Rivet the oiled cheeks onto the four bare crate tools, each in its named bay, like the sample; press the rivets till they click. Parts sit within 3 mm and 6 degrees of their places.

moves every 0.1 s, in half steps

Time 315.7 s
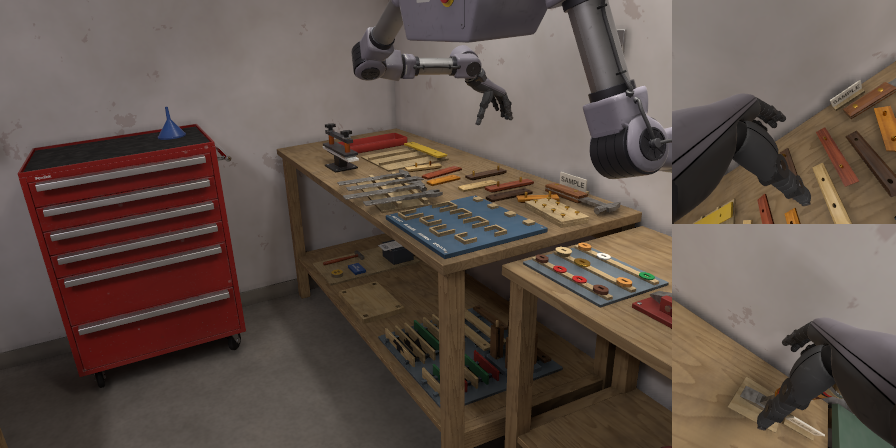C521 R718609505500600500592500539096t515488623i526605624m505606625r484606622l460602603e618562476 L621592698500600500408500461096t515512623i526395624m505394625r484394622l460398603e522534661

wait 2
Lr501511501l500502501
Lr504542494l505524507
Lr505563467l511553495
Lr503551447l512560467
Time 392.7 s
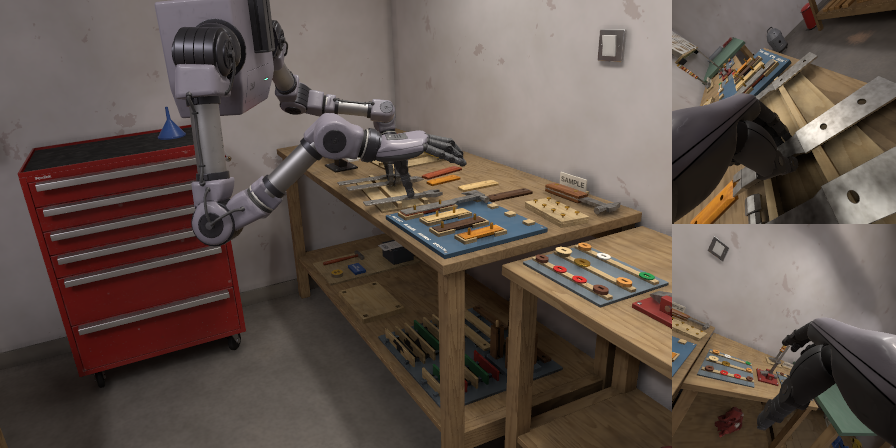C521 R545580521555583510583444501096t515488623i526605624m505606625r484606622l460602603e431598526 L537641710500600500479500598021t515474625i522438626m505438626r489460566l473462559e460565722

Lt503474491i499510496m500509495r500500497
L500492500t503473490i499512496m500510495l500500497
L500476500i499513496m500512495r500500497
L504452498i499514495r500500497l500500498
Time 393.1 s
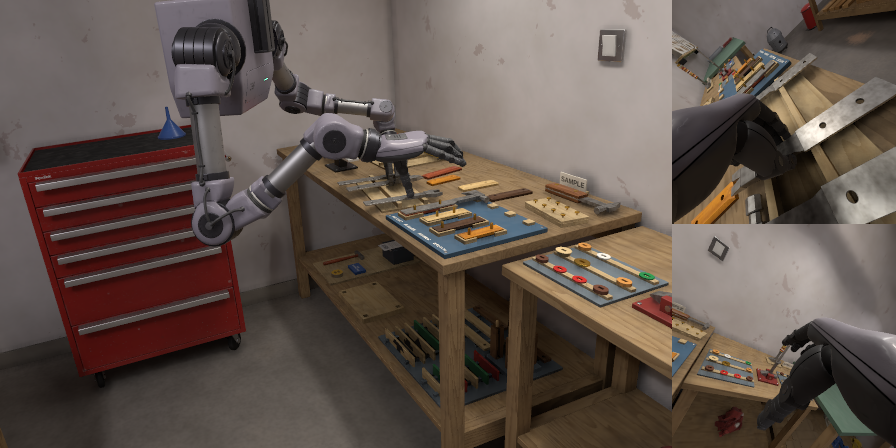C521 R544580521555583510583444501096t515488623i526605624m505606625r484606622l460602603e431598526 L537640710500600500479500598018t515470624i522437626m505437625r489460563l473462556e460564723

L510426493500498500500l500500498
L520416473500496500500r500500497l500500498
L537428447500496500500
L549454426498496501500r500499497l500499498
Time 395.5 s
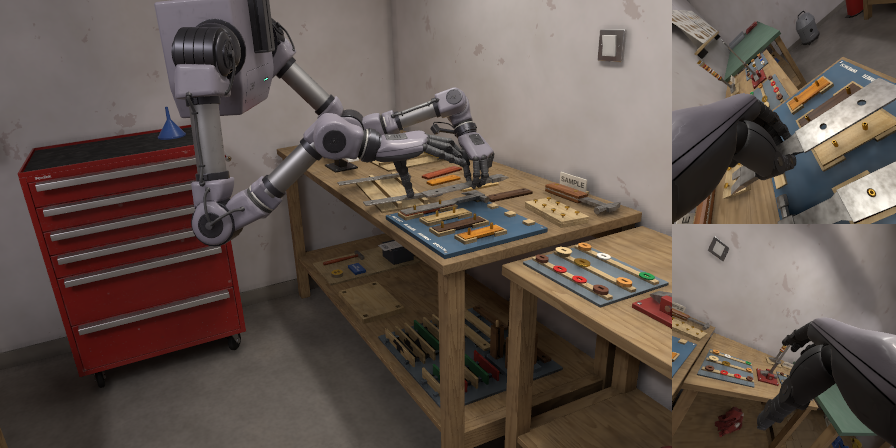C521 R544580521555583510583444501096t515488623i526605624m505606625r484606622l460602603e431598526 L589622632499600500463500593018t514470624i522437625m505437625r488457556l472460550e504580653

Lt504475491m500513494
hold
hold
hold
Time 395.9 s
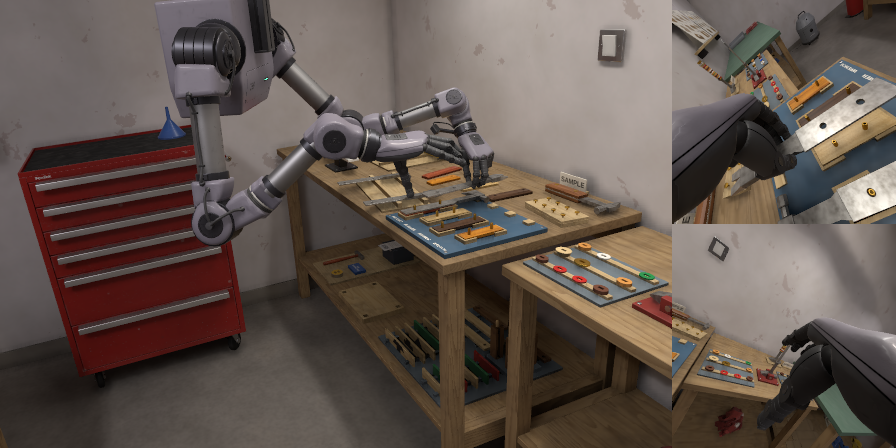C521 R544580521555583510583444501096t515488623i526605624m505606625r484606622l460602603e431598526 L589622632499600500463500593018t515470624i522437625m505438625r488457556l472460550e504580653

hold
hold
L503522501498500501500
L501546502496502502500
L499558503495504503500
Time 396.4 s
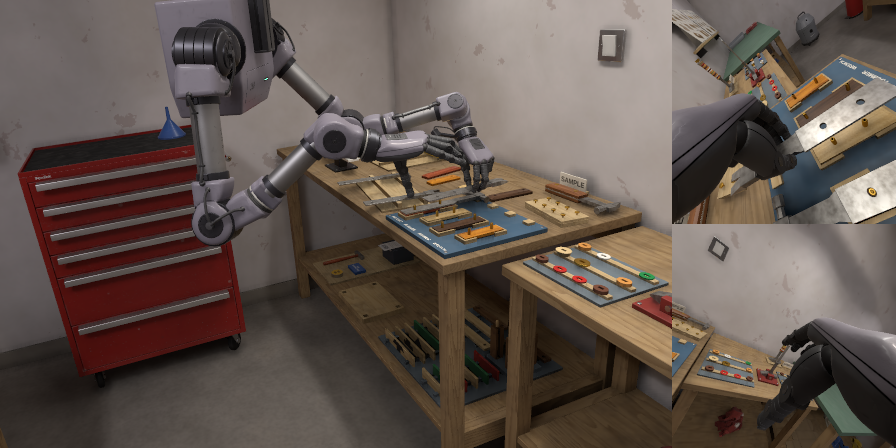C521 R544580521555583510583444501096t515488623i526605624m505606625r484606622l460602603e431598526 L589627632499600499463501593018t515470624i522437625m505438625r488457556l472460550e504580654

L499552503
L501536502497502499500
L502518499
L502514499
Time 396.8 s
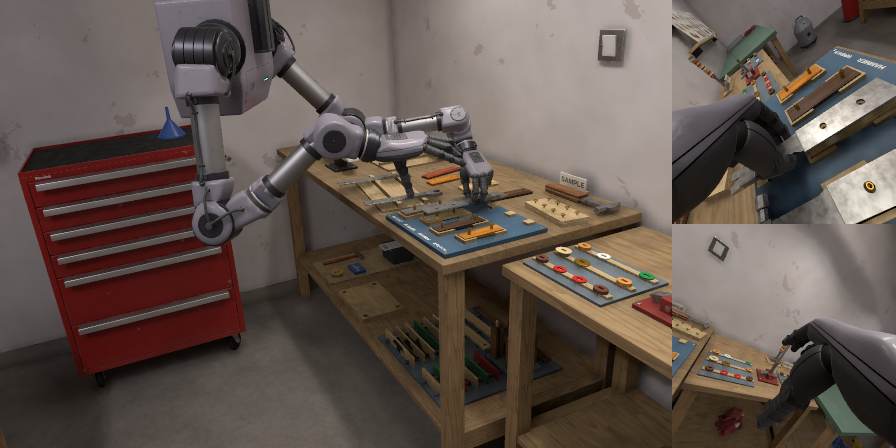C521 R544580521555583510583444501096t515488623i526605624m505606625r484606622l460602603e431598526 L589636633498600497465503594018t515470624i522437625m505438625r488457556l472460550e505579654

L502516499
L500518500
L502518499
L502510499
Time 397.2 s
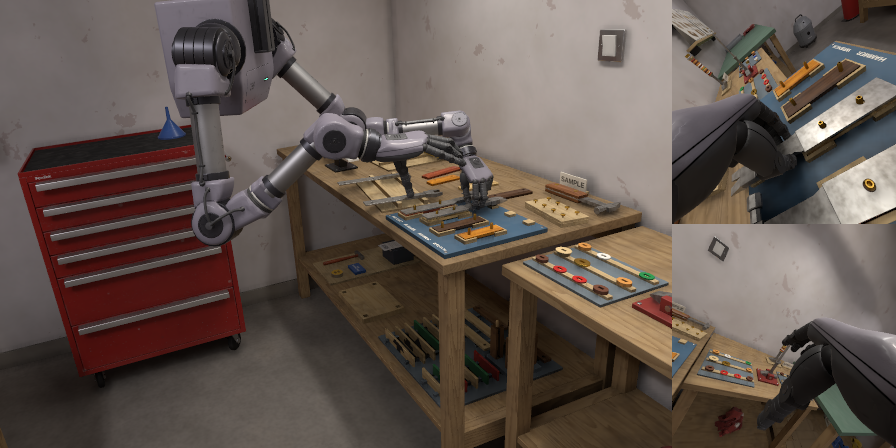C521 R544580521555583510583444501096t515488623i526605624m505606625r484606622l460602603e431598526 L589640632498600497465503594018t515470624i522437625m505438625r488457556l472460550e506579654

hold
hold
hold
L500500500t501487497i499507498m500507498
Lt500499500i500501500m500501500
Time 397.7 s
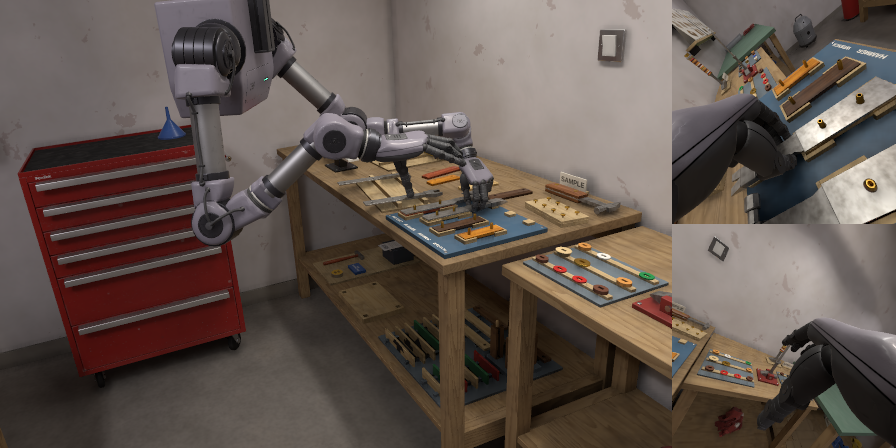C521 R544580521555583510583444501096t515488623i526605624m505606625r484606622l460602603e431598526 L589641632498600497465503594018t515471624i522437625m505438625r488457556l472460550e506579654

Lt500501500i500499500m500499500
hold
Lt500500499i500499499m500499499
Lt500500499i500499500m500499500
Lt500504500i501495500m500495500
Lt500508500i501493500m500492500r500502505l500501504
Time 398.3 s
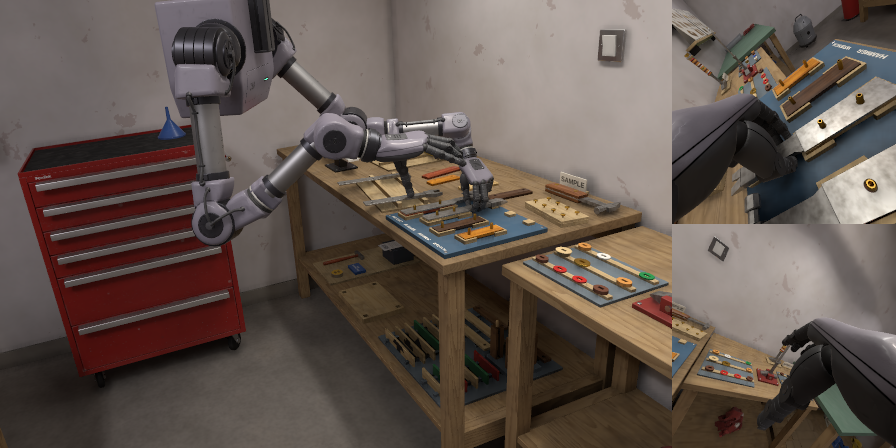C521 R544580521555583510583444501096t515488623i526605624m505606625r484606622l460602603e431598526 L589641632498600497465503594025t515474624i522434626m505434626r488457556l472460550e506579654

Lt500506501m500494500r500503506l501502506
Lt500502500r500503507l501502506
Lr500501505l500501505
Lr500500504
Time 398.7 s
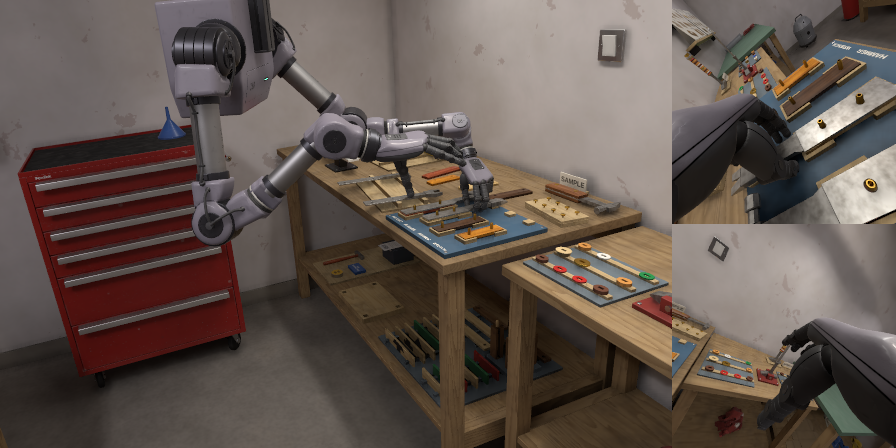C521 R544580521555583510583444501096t515488623i526605624m505606625r484606622l460602603e431598526 L589641632498600497465503594036t515479624i523428625m505429625r489461563l473462557e506579654

L501486502l500500502
L499460503
L490442520
L469442552500502500500
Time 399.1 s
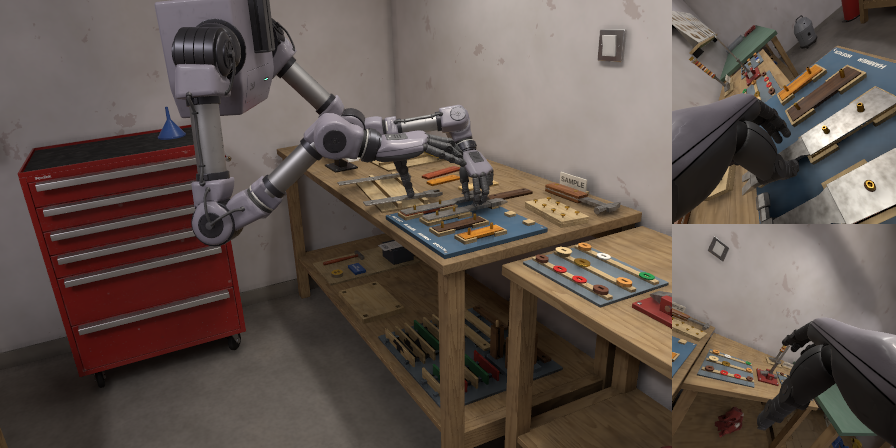C521 R545580521555583510583444501096t515488623i526605624m505606625r484606622l460602603e431598526 L589633634499600497465503594035t515478624i523428625m505428625r489460566l473462559e504580655

L451458580501504502500
L442478598501506502500
L443494600
L441500600500504500500
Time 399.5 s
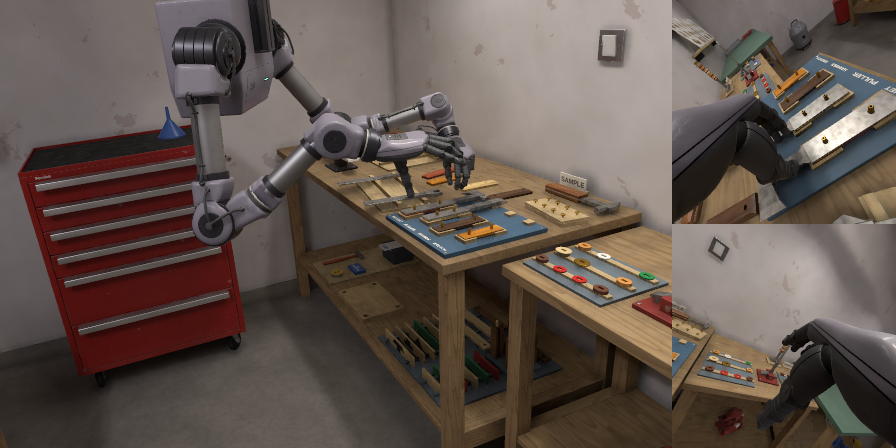C521 R545580521555583510583444501096t515488623i526605624m505606625r484606622l460602603e431598526 L578628652499600497467502595035t515478624i523428625m505428625r489460566l473462559e494585672

L440500599500504500500
L440500599500504500500
L441500600501504502500
L443500600503504501500
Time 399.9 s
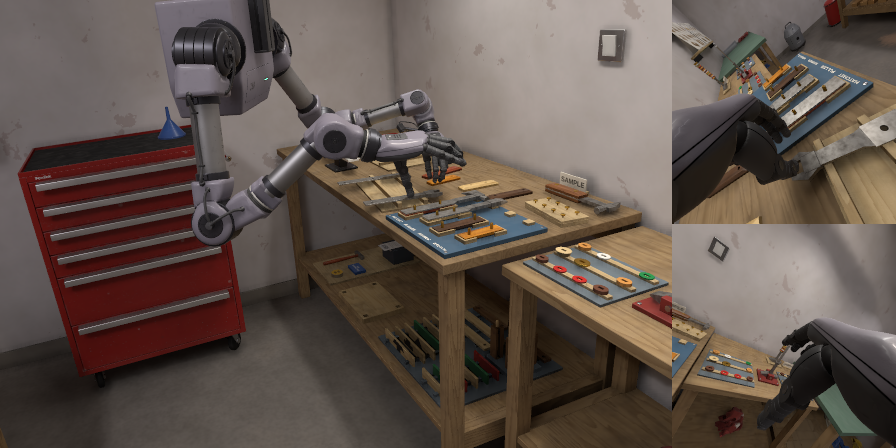C521 R544580521555583510583444501096t515488623i526605624m505606625r484606622l460602603e431598526 L566628673499600498470502595035t515478624i523428625m505428625r489460566l473462559e482583694

L443500600502504499500
L442502598500504500500
L442502598500504500500
L442500598500504500500
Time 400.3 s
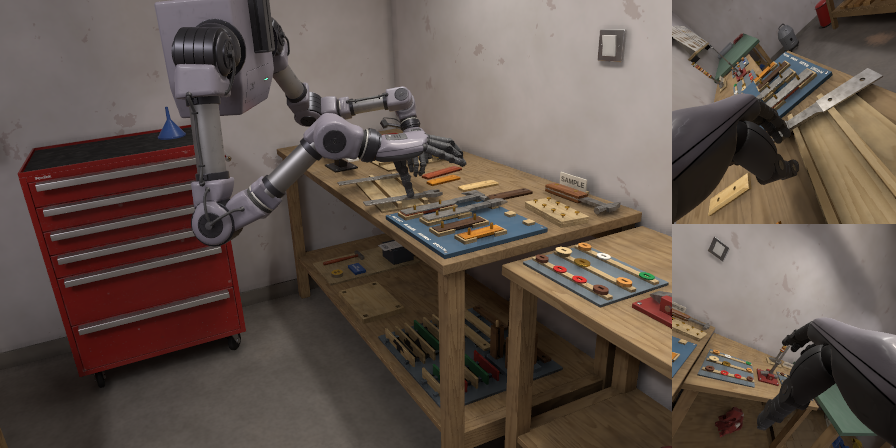C521 R544580521555583510583444501096t515488623i526605624m505606625r484606622l460602603e431598526 L553628694499600499473501596035t515478624i523428625m505428625r489460566l473462559e470572714

L443500600500504500500
L441500600500504500500
L443502600500504500500
L442506598502504499500
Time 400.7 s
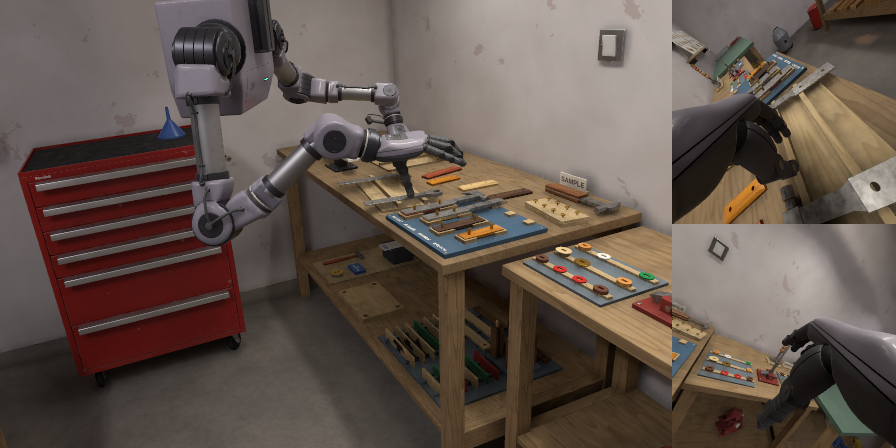C521 R544580521555583510583444501096t515488623i526605624m505606625r484606622l460602603e431598526 L541628715500600499476501597035t515478624i523428625m505428625r489460566l473462559e463556728

L450514583503504501500
L465524558
L479524532
L493514512500502500500
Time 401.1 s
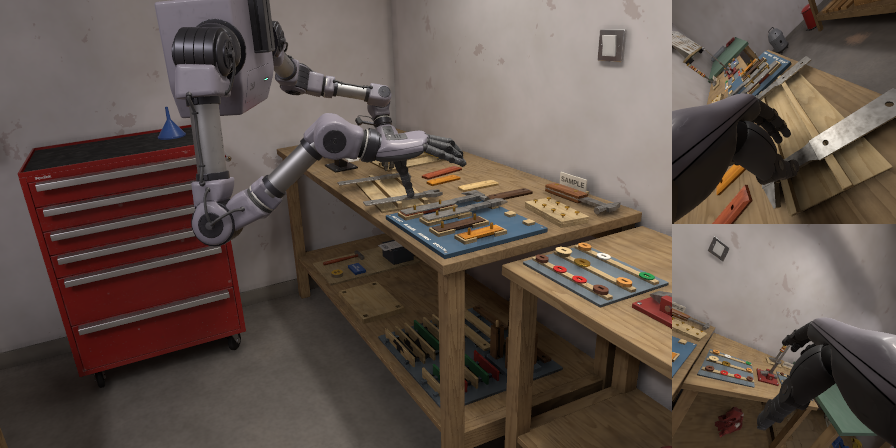C521 R544580521555583510583444501096t515488623i526605624m505606625r484606622l460602603e431598526 L534632728500600500478500597035t515478624i523428625m505428625r489460566l473462559e461551731

hold
hold
L499500498
hold
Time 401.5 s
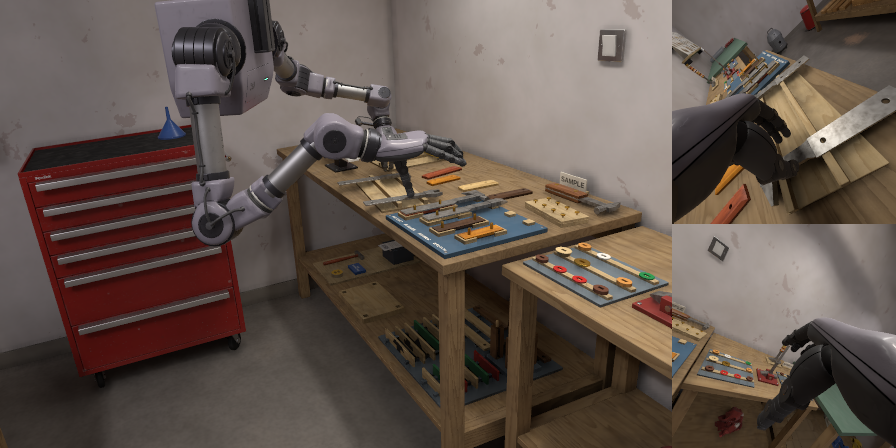C521 R544580521555583510583444501096t515488623i526605624m505606625r484606622l460602603e431598526 L533632728500600500479500598035t515478624i523428625m505428625r489460566l473462559e462552730

hold
hold
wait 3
L500514500
L498526501
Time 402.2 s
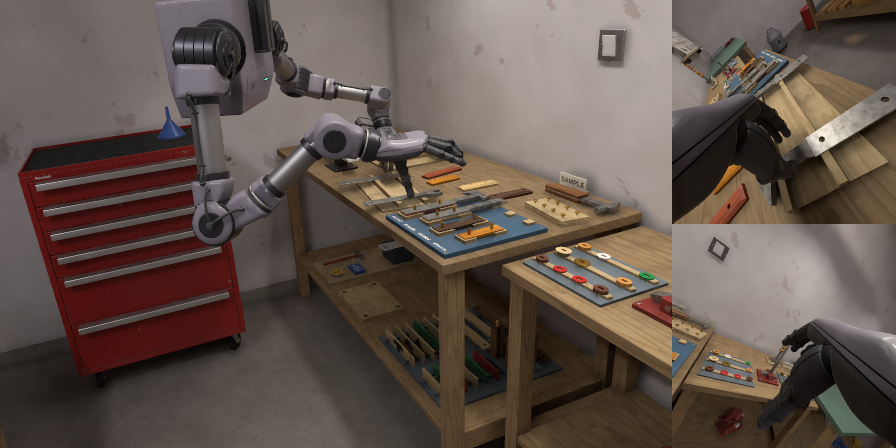C521 R545580521555583510583444501096t515488623i526605624m505606625r484606622l460602603e431598526 L533634728500600500479500598035t515478624i523428625m505428625r489460566l473462559e462553730

L497534499
L500534500
L500528500
L500522500
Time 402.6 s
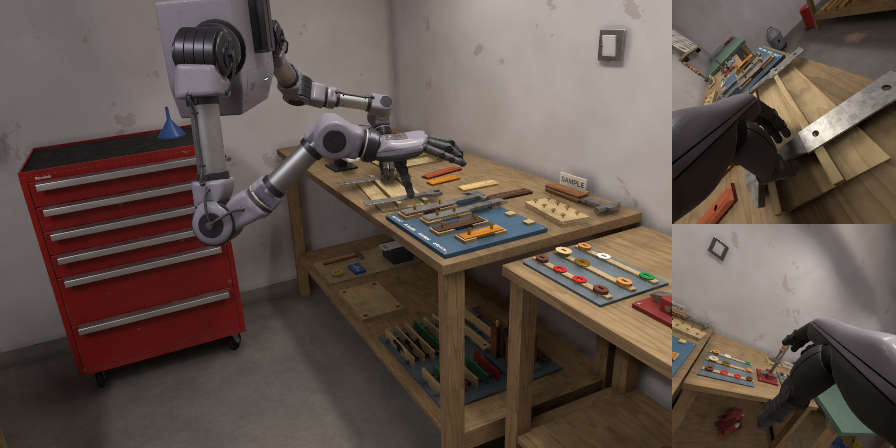C521 R545580521555583510583444501096t515488623i526605624m505606625r484606622l460602603e431598526 L533640728500600500479500598035t515478624i523428625m505428625r489460566l473462559e463559726

L501512502
L500504500
L500500500
hold
Lt500499500i500501500m500502500
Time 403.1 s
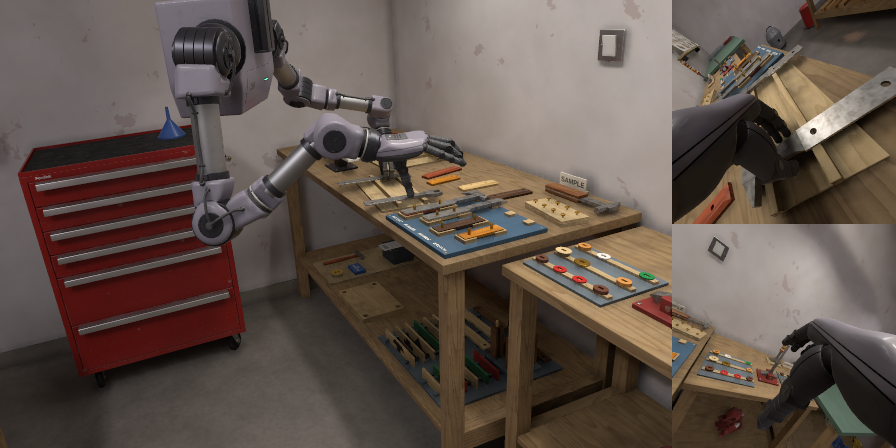C521 R544580521555583510583444501096t515488623i526605624m505606625r484606622l460602603e431598526 L533641728500600500479500598035t515478624i523428625m505428625r489460566l473462559e464561725

Lt500495500i500505500m500506500
Lt500492500i499508500m500509500
Lt500490500i499510500m500510500
Lt500490500i499510500m500506500
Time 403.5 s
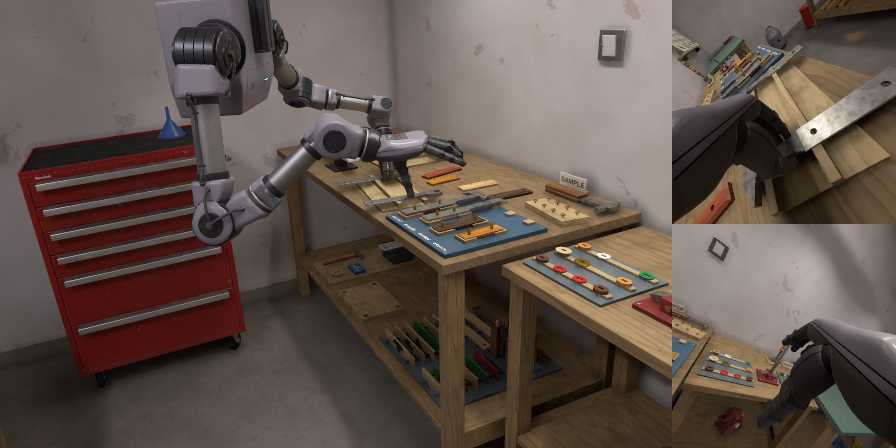C521 R544580521555583510583444501096t515488623i526605624m505606625r484606622l460602603e431598526 L533641728500600500479500598021t515472624i522435625m505436626r489460566l473462559e464561725

Lt500502500i500503500m500500499
Lt501491497i500504498m500505497r500500499
Lt502481493i499508496m500510495r500500497l500500497
L500498500t503473491i499511496m500513495
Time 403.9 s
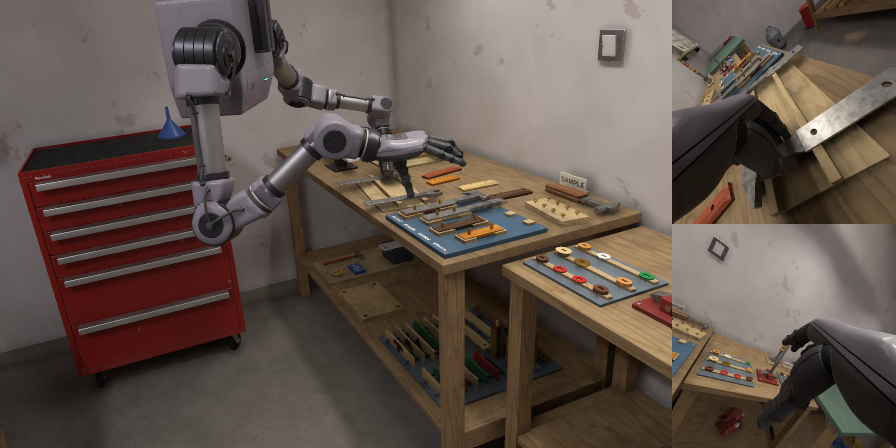C521 R544580521555583510583444501096t515488623i526605624m505606625r484606622l460602603e431598526 L533641728500600500479500598019t515471624i522437625m505438625r489460564l473462559e464561725

L502484499t503475491r500500497
L502464499500498500500i499512496r500500497l500500498
L506436495m500513494l500500498
L513412485500498500500r500500497l500500498
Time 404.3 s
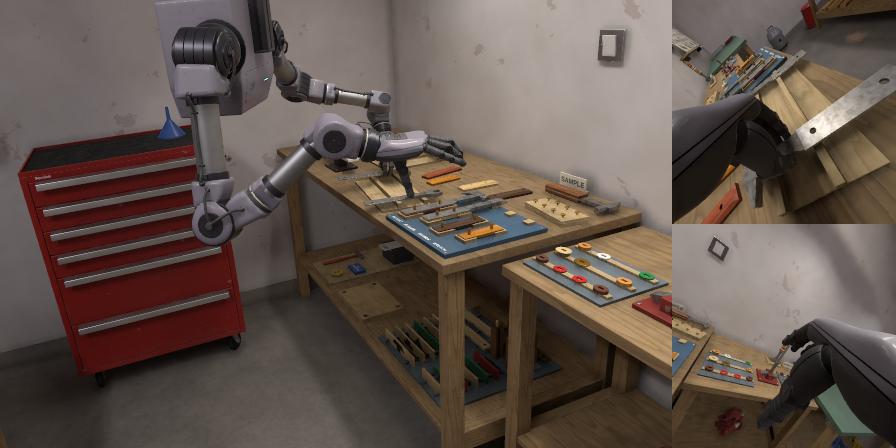C521 R544580521555583510583444501096t515488623i526605624m505606625r484606622l460602603e431598526 L533635728500600500478500597018t515470624i522437625m505437626r489460561l473462555e462554729

L528418456
L542438430498496501500r500499497l500499498
L549470411
L552486407499496498500
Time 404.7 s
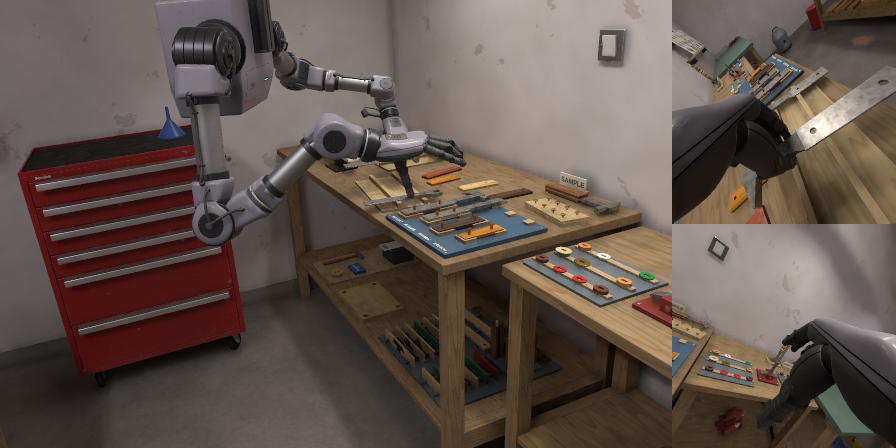C521 R544580521555583510583444501096t515488623i526605624m505606625r484606622l460602603e431598526 L541622715499600500476500597018t515470624i522437625m505437625r488459557l473461553e462549732

L553494407499496498500r500499499l500499498
L555496406500496500500
L556498403500496500500
L555498406499496498500r500499499l500499499
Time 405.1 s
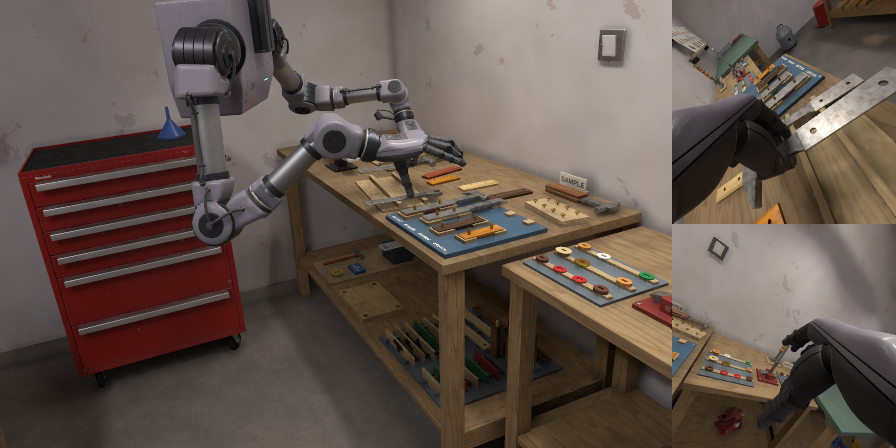C521 R544580521555583510583444501096t515488623i526605624m505606625r484606622l460602603e431598526 L552622695499600500473500596018t515470624i522437625m505437625r488458557l472461551e469568718

L554498408499496498500
L555496406500496500500
L555496406500496500500
L553496407
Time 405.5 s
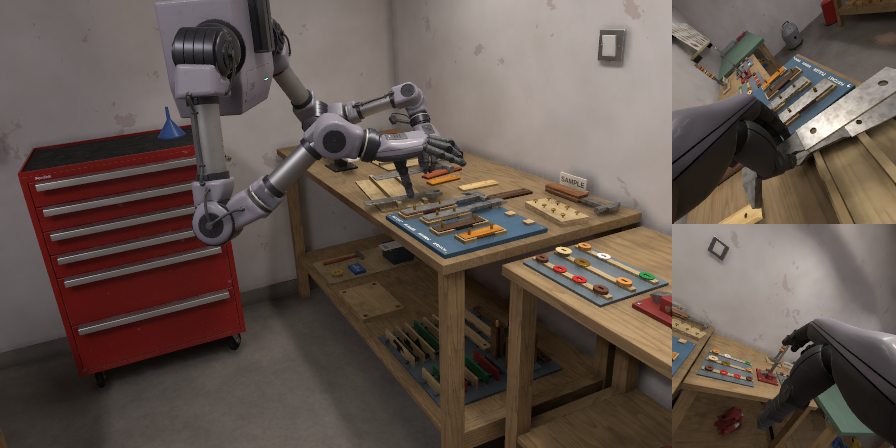C521 R544580521555583510583444501096t515488623i526605624m505606625r484606622l460602603e431598526 L562622677499600500470500596018t515470624i522437625m505437625r488457556l472460550e479581698

L555498406500496500500
L554498404
L554496404501496497500
L553496407501496497500
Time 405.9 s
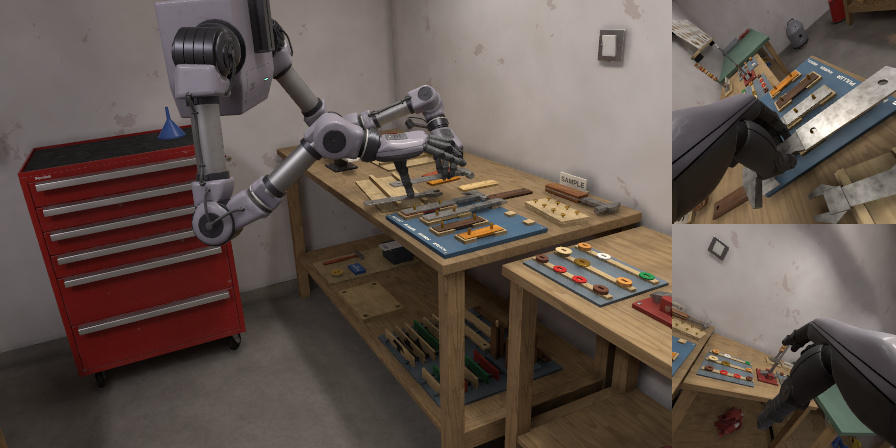C521 R544580521555583510583444501096t515488623i526605624m505606625r484606622l460602603e431598526 L574622655499600500468500595018t515470624i522437625m505437626r488457556l472460550e491586676

L555496406
L557496405500496500500
L557494405
L553496407500496500500
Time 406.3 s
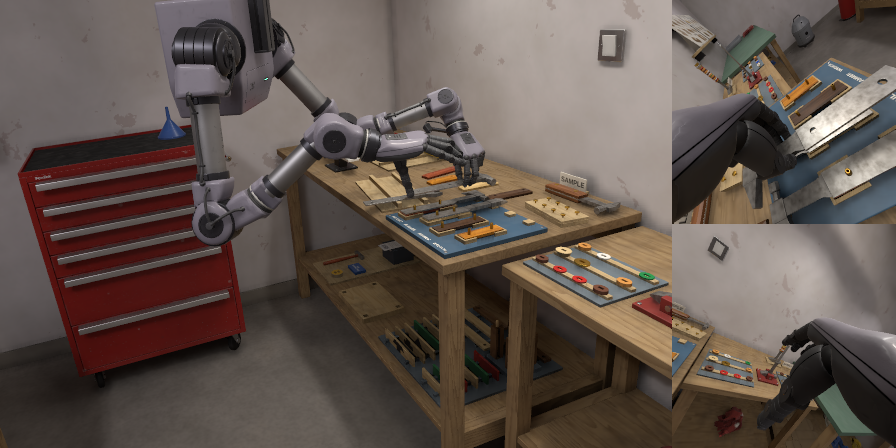C521 R544580521555583510583444501096t515488623i526605624m505606625r484606622l460602603e431598526 L586622635499600500465500594018t515470624i522437625m505437625r488457556l472460550e501582656

L553496407501496497500
L551496410501496497500
L541496428499496498500
L530496451
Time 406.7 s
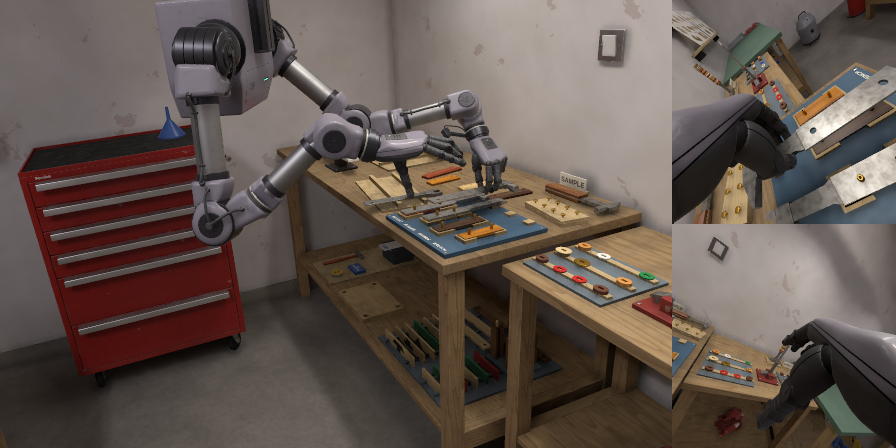C521 R544580521555583510583444501096t515488623i526605624m505606625r484606622l460602603e431598526 L596622617499600500463500593018t515470624i522437625m505437625r488457556l472460550e510574642

L516496477
hold
hold
hold
